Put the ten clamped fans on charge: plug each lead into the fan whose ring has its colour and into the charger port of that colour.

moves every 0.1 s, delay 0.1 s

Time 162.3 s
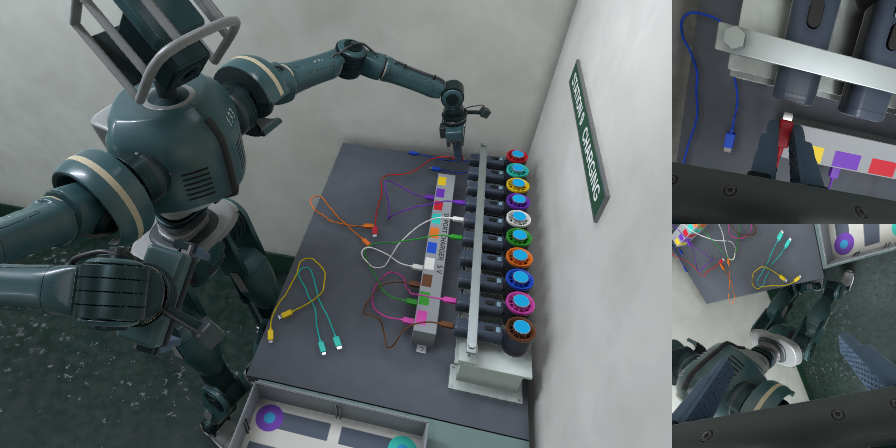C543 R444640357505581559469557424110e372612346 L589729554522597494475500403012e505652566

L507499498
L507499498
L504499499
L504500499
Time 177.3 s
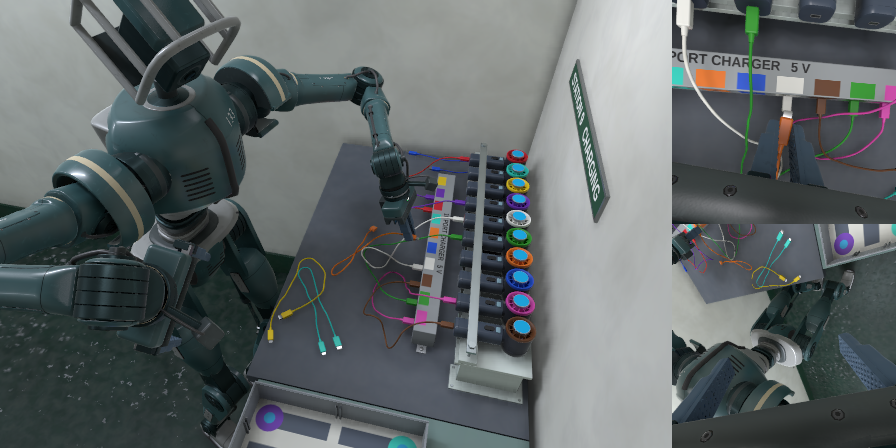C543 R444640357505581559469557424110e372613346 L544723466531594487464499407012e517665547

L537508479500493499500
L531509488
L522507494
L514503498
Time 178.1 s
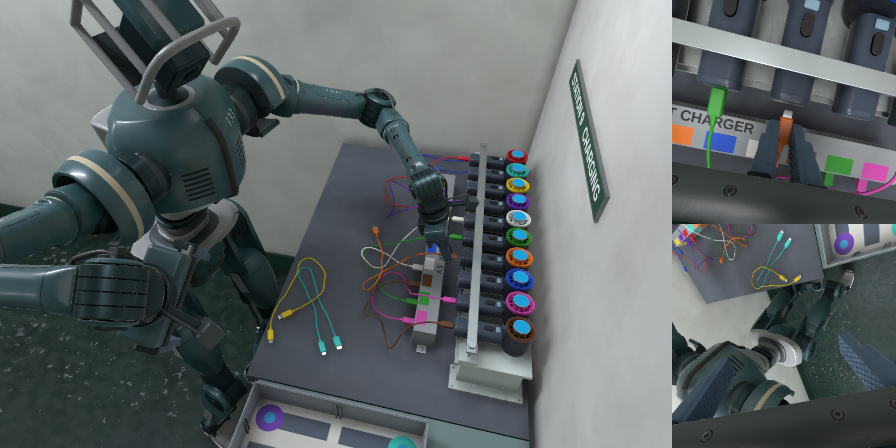C543 R444640357505581559469557424110e372613346 L564727454534594491475500403012e522669530

hold
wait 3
L502501501
L504501500
L505500500
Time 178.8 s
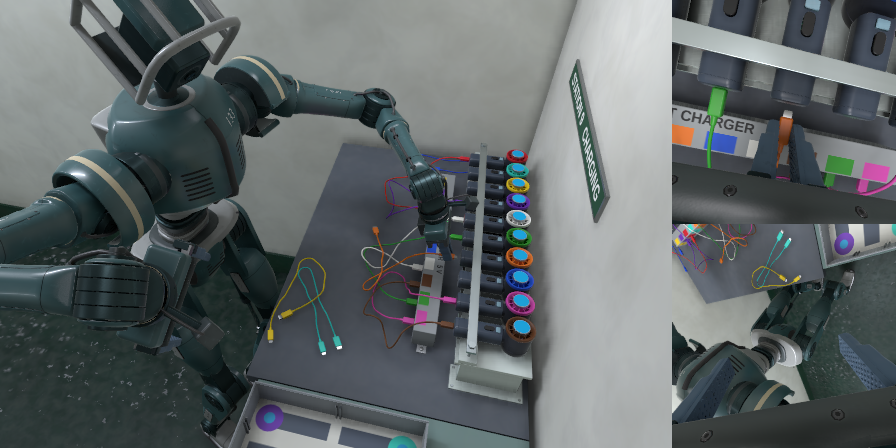C543 R444640357505581559469557424110e372613346 L564728455534594492475500403012e522669530

L504499499
L504500498
L506501498
L507501498499500499500
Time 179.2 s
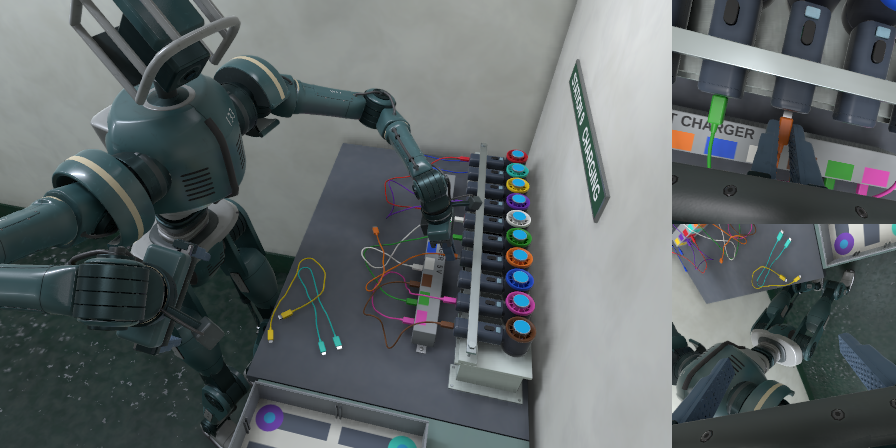C543 R444640357505581559469557424110e372613346 L566727454534594492475500403012e522669530

L508501498
L509501498
L508501499
L508501499500500498500
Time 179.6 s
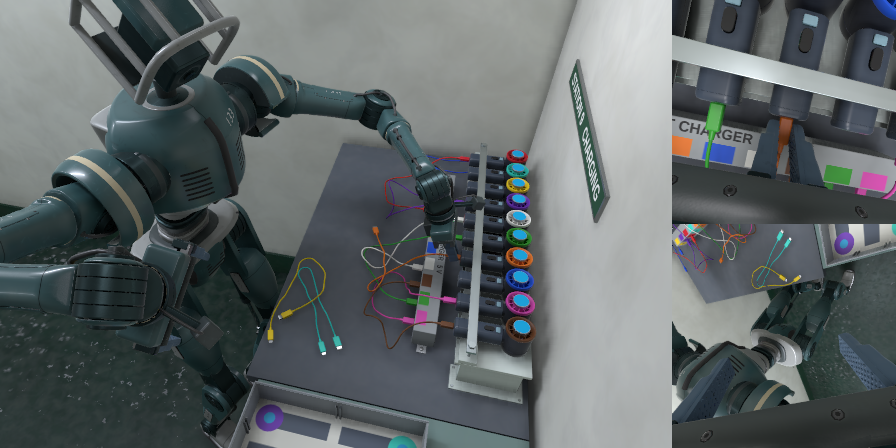C543 R444640357505581559469557424110e372613346 L567727454533594491475500403012e522669529

hold
hold
L503501500499500499500
L500501501499500500500
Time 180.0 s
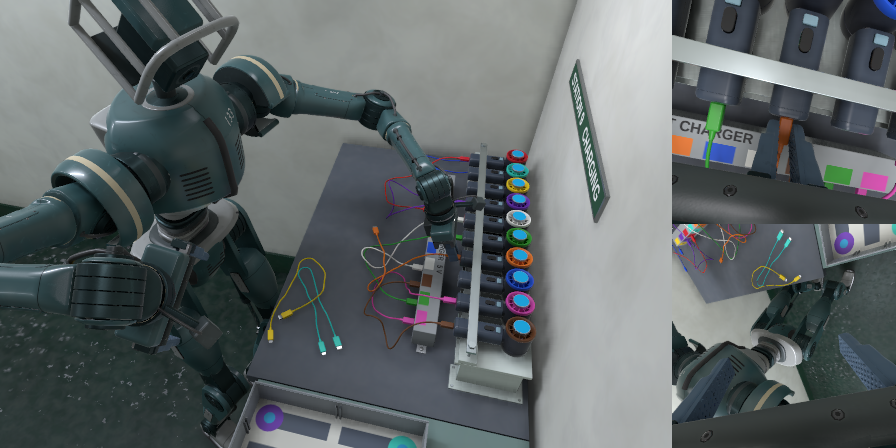C543 R444640357505581559469557424110e372613346 L567727454533594492475500403012e522669529

L499501501500500500500
hold
hold
L499501500500500500510
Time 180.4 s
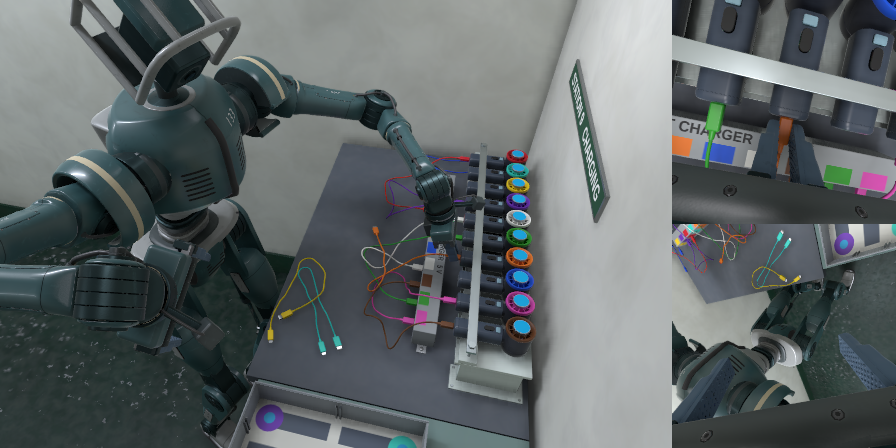C543 R444640357505581559469557424110e372613346 L567727454534594491475500403012e522669529

L499501501500500500507
hold
L500499499
L499496500500500501503
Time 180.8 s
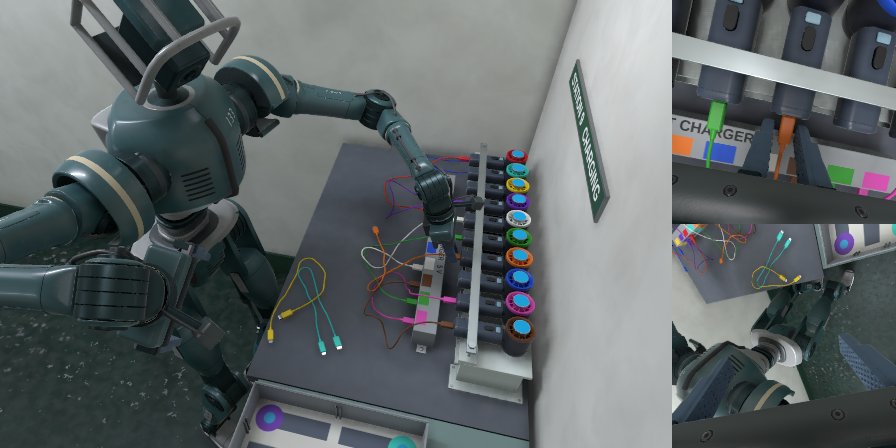C543 R444640357505581559469557424110e372613346 L567728454534594491475500403022e522669530

L496490501
L489486509500496500500
L480485520500490500500e497490519
L473490531500480502500
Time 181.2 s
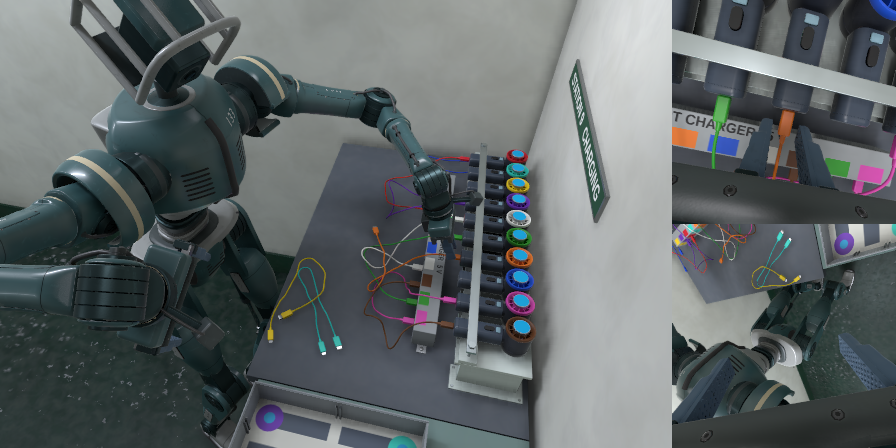C543 R444640357505581559469557424110e372613346 L563723457534594493479500402025e522667534

L469497537500469503500
L468504540500460504500
L468507541499456504500
L467508541499454504500
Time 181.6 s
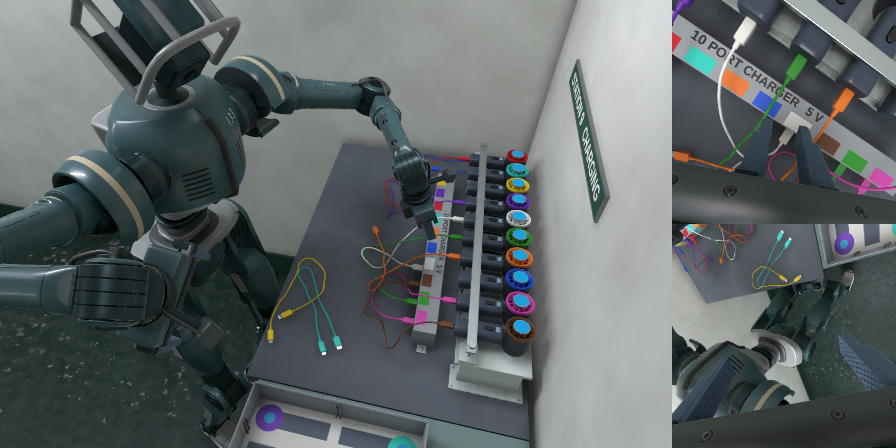C543 R444640357505581559469557424110e372613346 L552722471531595506519499402025e519666541

L466510540498454504500e489499520
L467512539498454503500
L466515538497455503500
L468520534497455502500
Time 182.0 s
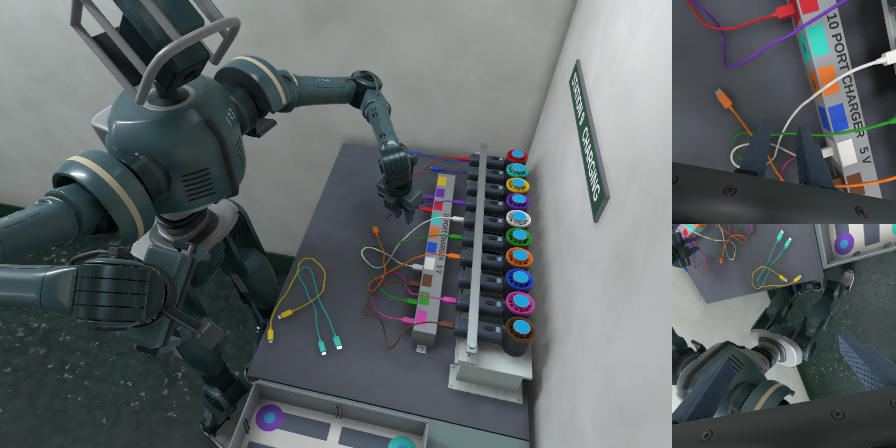C543 R444640357505580559469558424110e372613346 L536727490515597521582500443025e512666554

L472528528497456502500
L479530520497464501500
L489524511498478500500
L496519504499487500500
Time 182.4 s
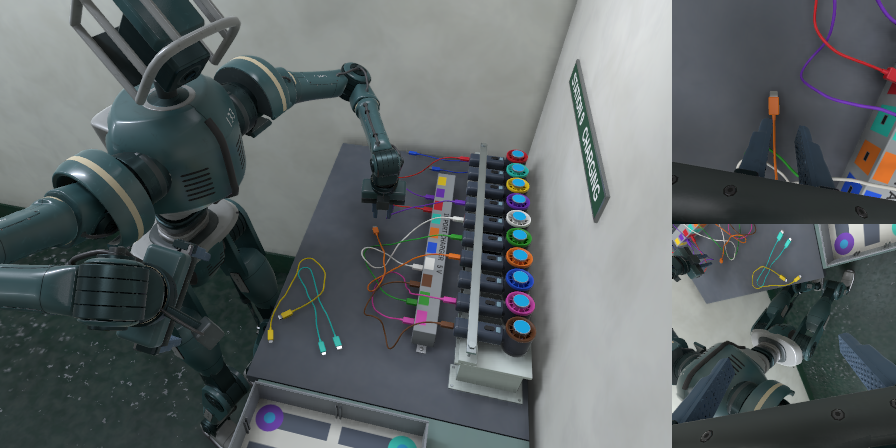C543 R444640357505581559469557424110e372613346 L525738502500598521600500497025e507666561

L498517501499491500500e495513499
L498516501499493500500e490521500
L499514502500496500500e491519500
L500510501
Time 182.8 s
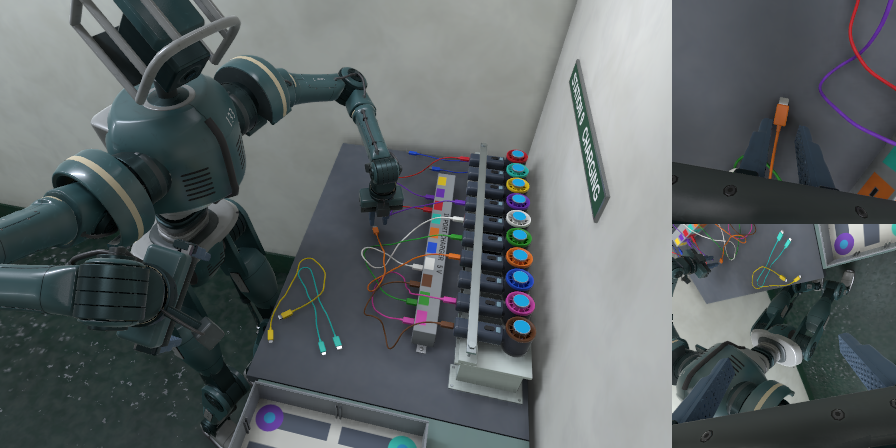C543 R444640357505581559469557424110e372613346 L524745502498598520599500511025e503673561

L500505499
hold
hold
hold
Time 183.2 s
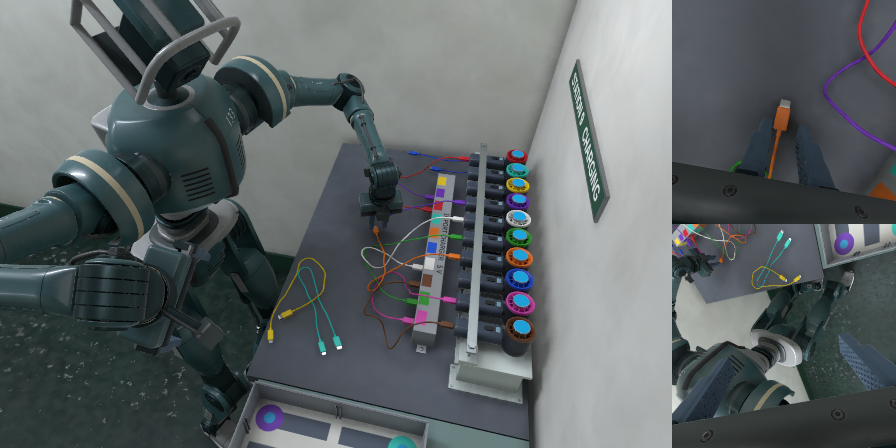C543 R444640357505581559469557424110e372613346 L524747502498598520599500511025e503674561

hold
hold
L501499500
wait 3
L499506501
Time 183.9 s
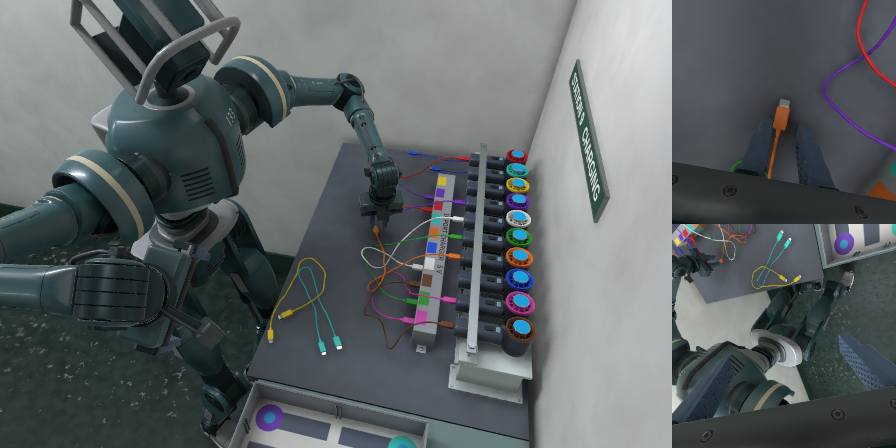C543 R444640357505581559469557424110e372613346 L524747502498598520599500511025e503674561

L498513502
L497516502
L498515501
L499511500
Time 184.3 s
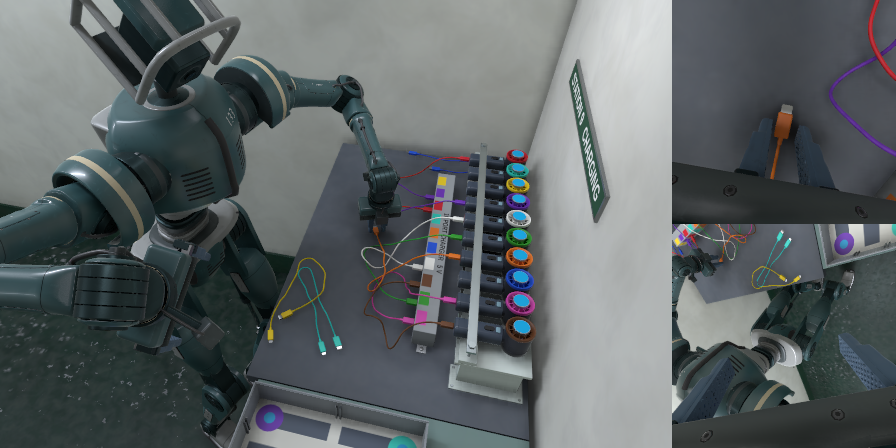C543 R444640357505581559469557424110e372613346 L524753503498598520599500511025e503676560

L500507500500500500475
L500504500
hold
hold
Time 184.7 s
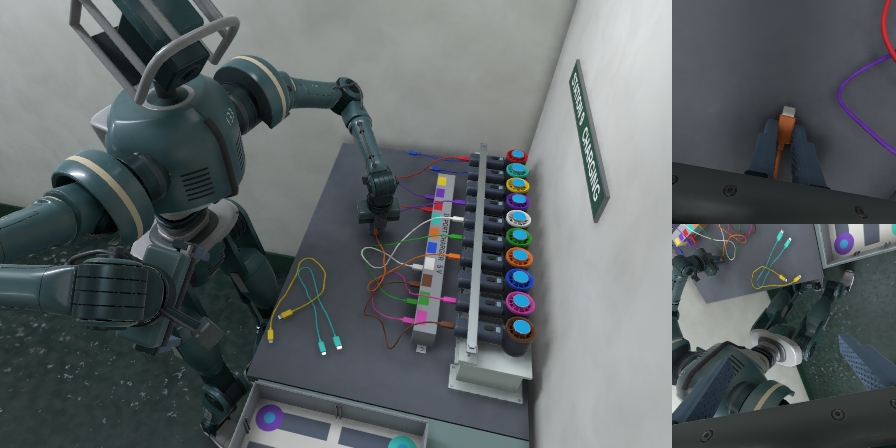C543 R444640357505581559469557424110e372613346 L523754503497598520599501511014e502677560

hold
hold
L502499501
L502496501500501499500
L500489501501506500500
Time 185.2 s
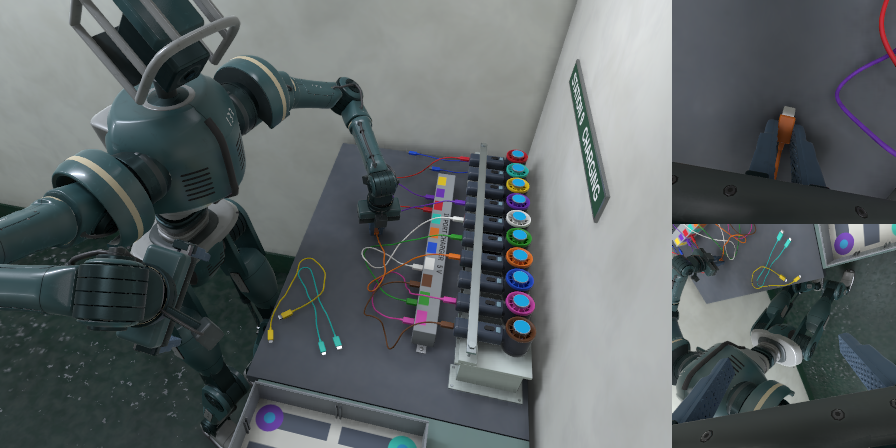C543 R445640357505581559469557424110e372613346 L523754503498598520599500510014e502677560

L501483502501513500500
L505481502502524500500
L509481502503536500500
L515486501503542499500
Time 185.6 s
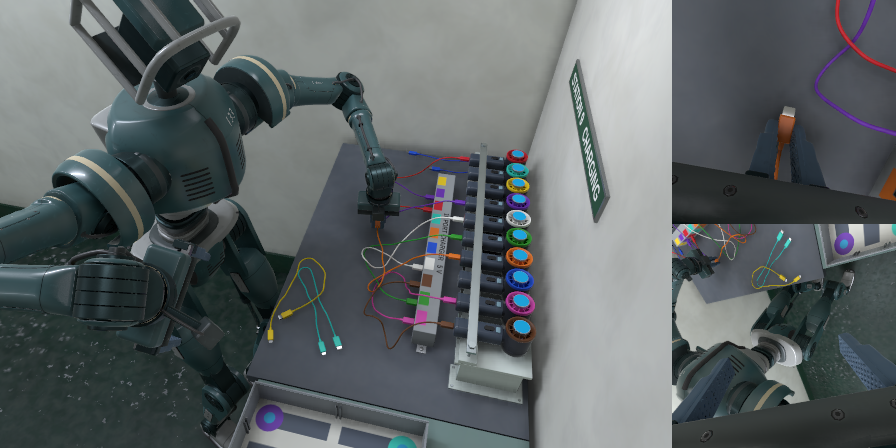C543 R444640357505581559469557424110e372613346 L525746504506597522597500475014e503673562

L521492499503544498500
L523498497503545498500
L524502495502546498500
L523504493502546498500
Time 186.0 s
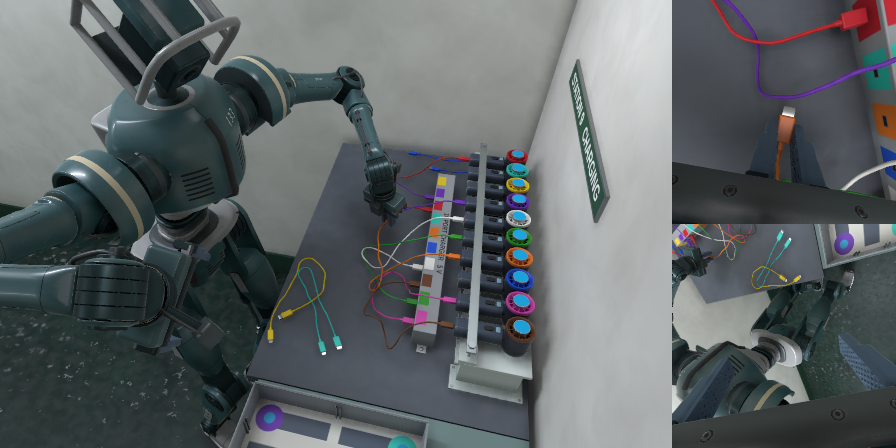C543 R444640357505581559469557424110e372613346 L534744503520596518567500425014e503670563

L521505490502546497500
L519505487501545497500
L518504486500543497500
L517504486500534497500
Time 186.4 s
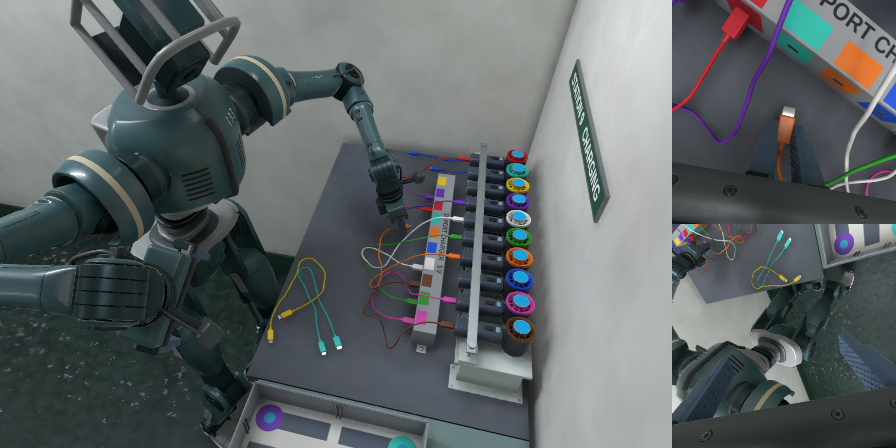C543 R444640357505581559469557424110e372613346 L544747497531595499497500400014e503668564

L515503488500523498500e505498496
L512503489500512499500e506502493
L509502491
L505501494
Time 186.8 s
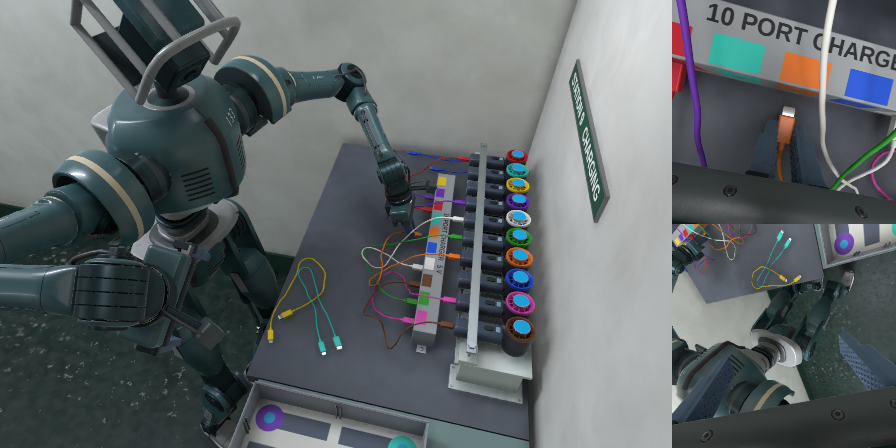C543 R444640357505581559469557424110e372613346 L549748492532594492475500403014e505669562

L504500497
hold
hold
hold
L502500500
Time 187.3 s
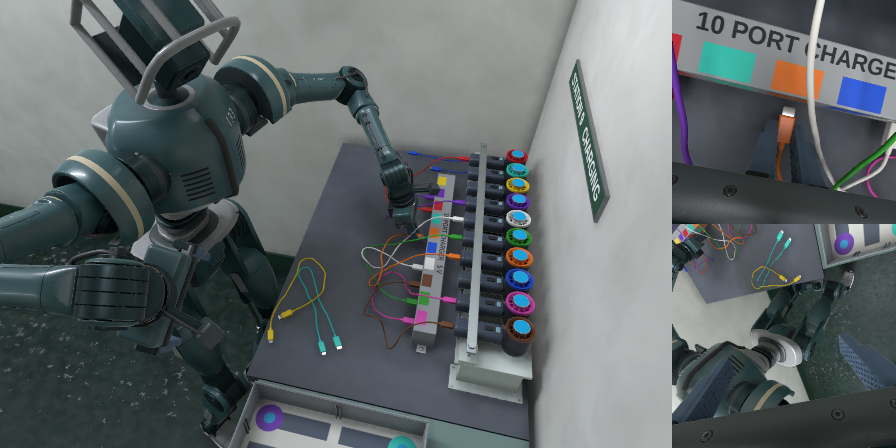C543 R444640357505581559469557424110e372613346 L550748492532594492475500403014e505669561

L505500500
L506500499
L505500499
L505500499
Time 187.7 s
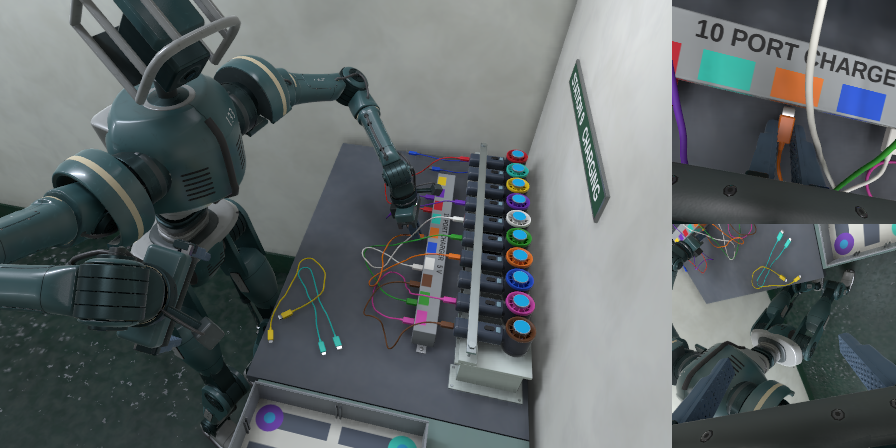C543 R444640357505581559469557424110e372613346 L552748491532594492476500403014e506670560

L507500499
L509500498500500499500
L511500497
L511500497499500498500
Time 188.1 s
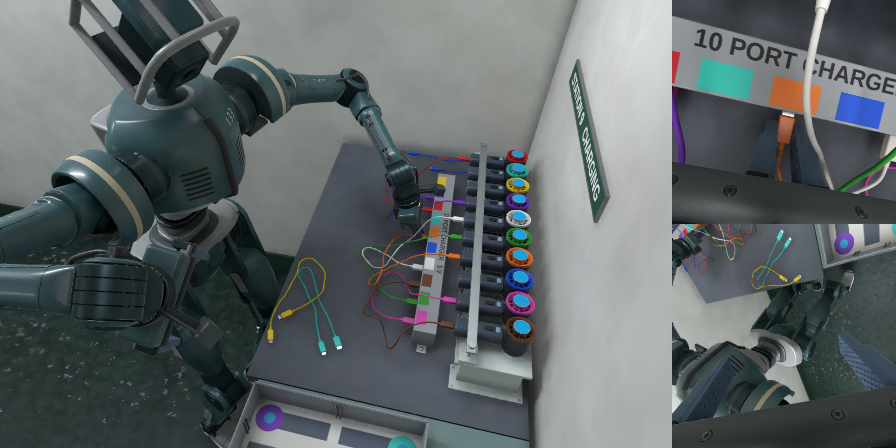C543 R444640357505581559469557424110e372613346 L554748491532595492476500403014e506671559

L511500497
hold
hold
hold
L505500499499500498500
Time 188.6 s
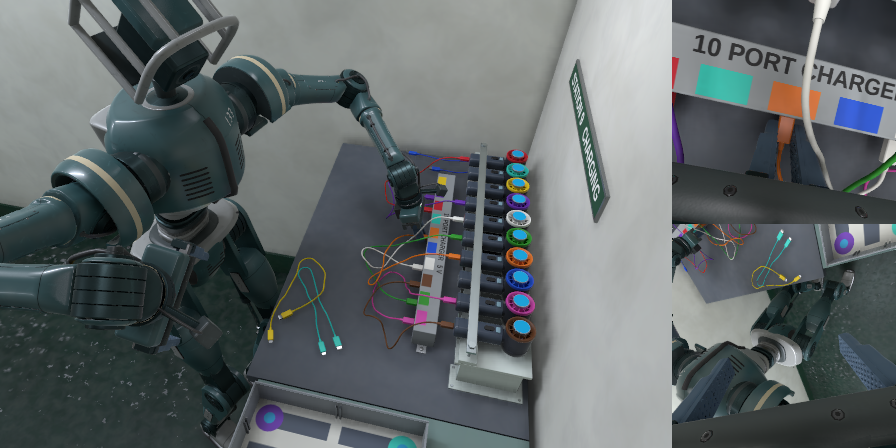C543 R444640357505581559469557424110e372613346 L554748491531595492475500403014e507671559

L501500500500500499500
L500500500500500500500
hold
hold
L500500500500500500510
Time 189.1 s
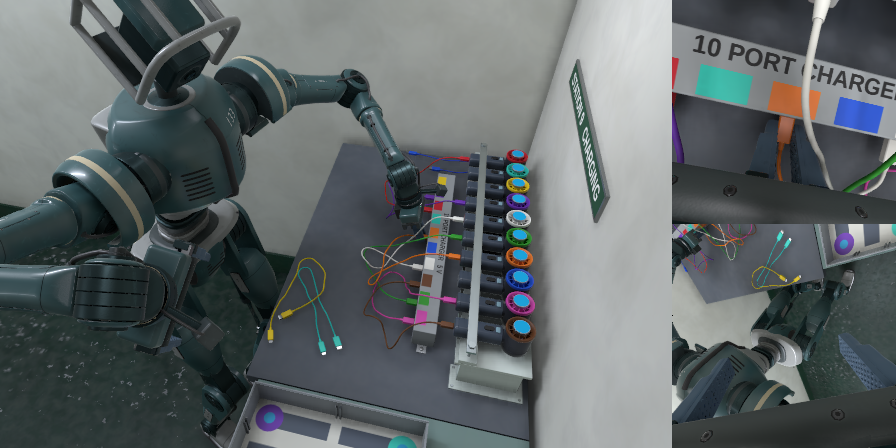C543 R444640357505581559469557424110e372613346 L554748491531595492475500403014e507671559

L500500500500500500507
hold
hold
L500499500500500500504
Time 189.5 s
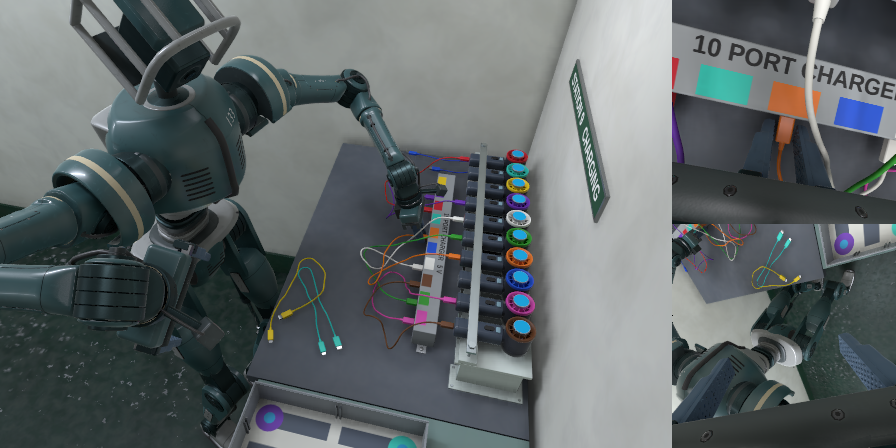C543 R444640357505581559469557424110e372613346 L554748491531595492475500403021e506671559

L497491500
L494479501500502500500
L488462501500509500500
L482450497500517500500
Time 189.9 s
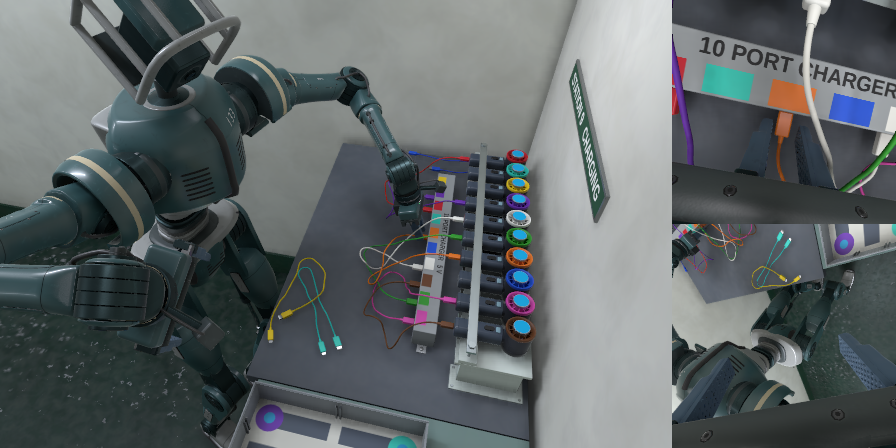C543 R445640357505581559469557424110e372613346 L552742491531595491472500404025e505666563

L473454482500529500500
L465468467500539500500
L456488458500544500500
L448505456500545500500
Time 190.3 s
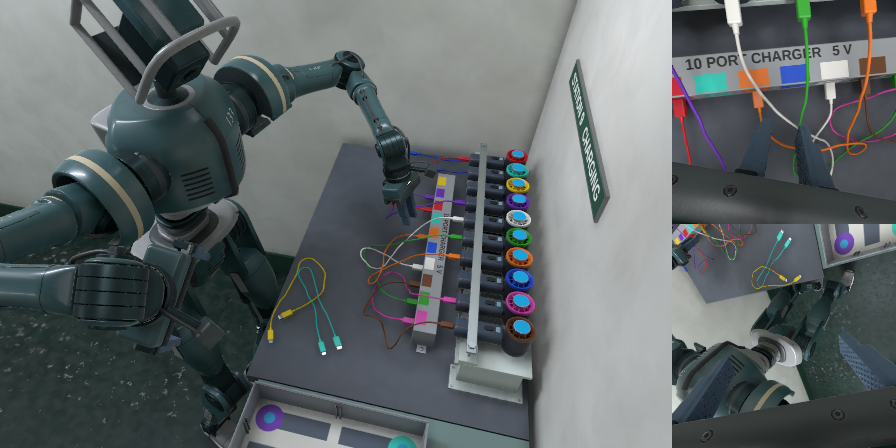C543 R444640357505581559469557424110e372613346 L540725482524594477432500427025e505661564

L443513457500545500500e512517481
L442514459500545500500
L441514460500545500500
L441514461500544500500
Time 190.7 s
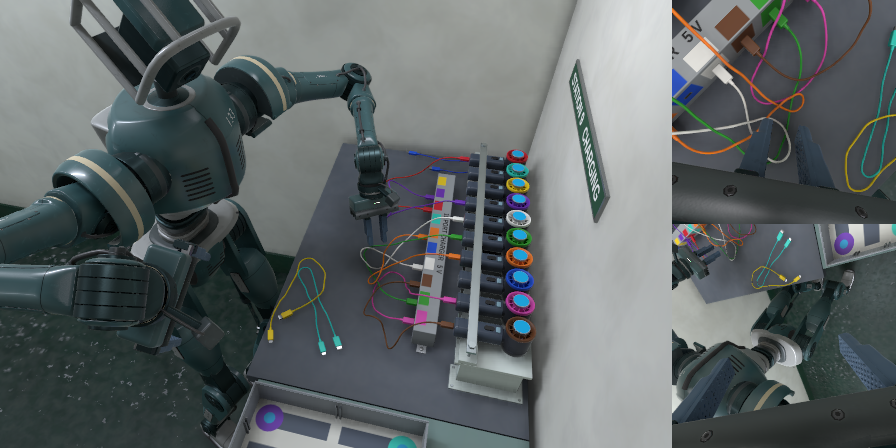C543 R444640357505581559469557424110e372613346 L514730464504594467401500487025e510670555

L441514462500544500500
L441514462500545500500
L442515463499545500500
L444515464499543500500
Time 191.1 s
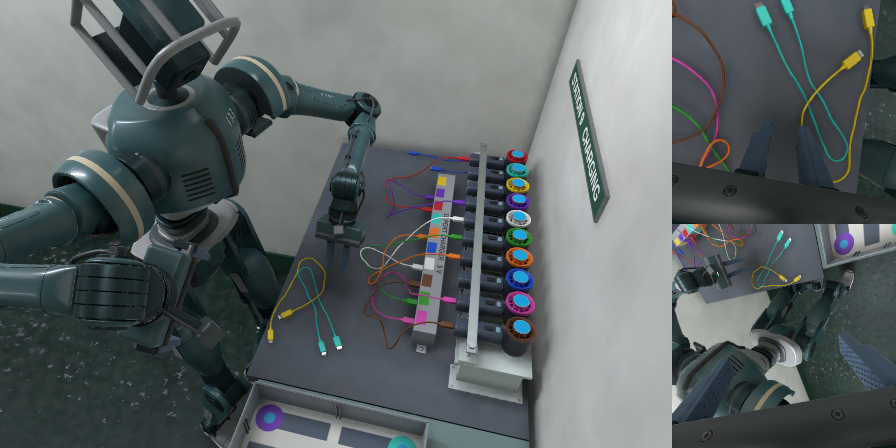C543 R444640357505581559469557424110e372613346 L488736447483594471414500552025e515683533

L450516469500535500500e503518442
L459518475500525500500
L475518484500514500500
L488515493500505501500
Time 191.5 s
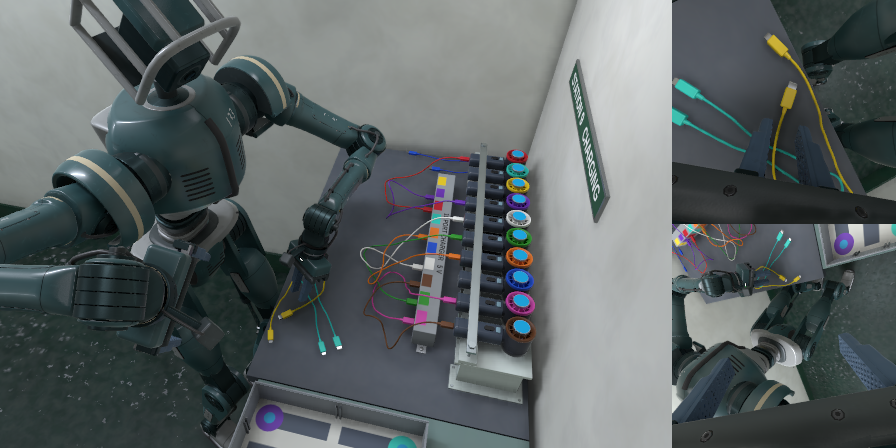C543 R444640357505581559469557424110e372613346 L468743435471594482447500585025e514690513

L497508498
L500503499
hold
L500500500
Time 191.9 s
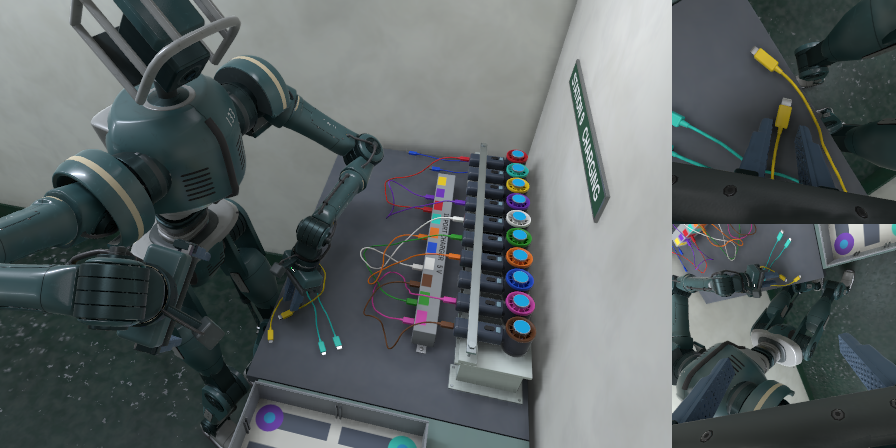C543 R444640357505581559469557424110e372613346 L467747434470594483449500586025e514691512

L500501500
L498506499500501499500
L496512497
L495515497501501499500
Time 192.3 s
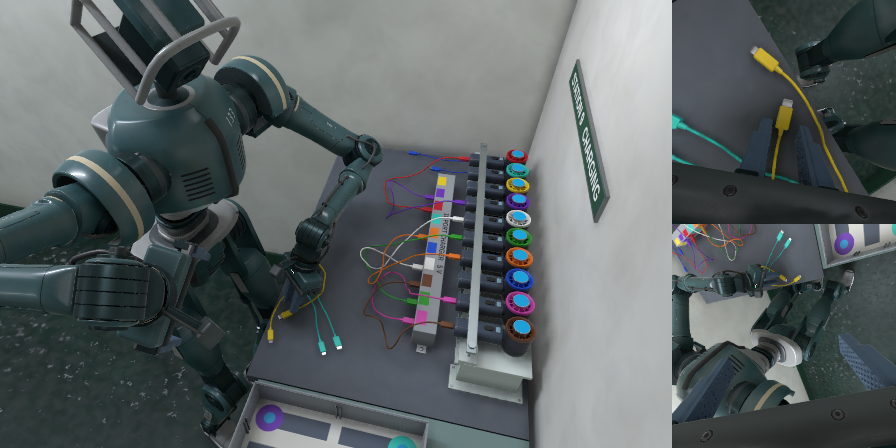C543 R444640357505581559469557424110e372613346 L466748434471594483450500586025e513692512

L496515497
L498511498500501500500
L499507499500501500475
L500503500
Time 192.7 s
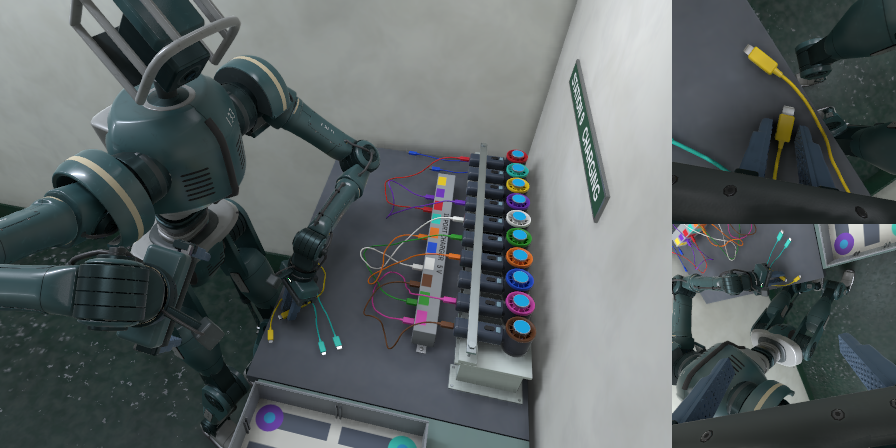C543 R444640357505581559469557424110e372613346 L465754433471594484451500587025e511694510

hold
hold
hold
hold
L506496502
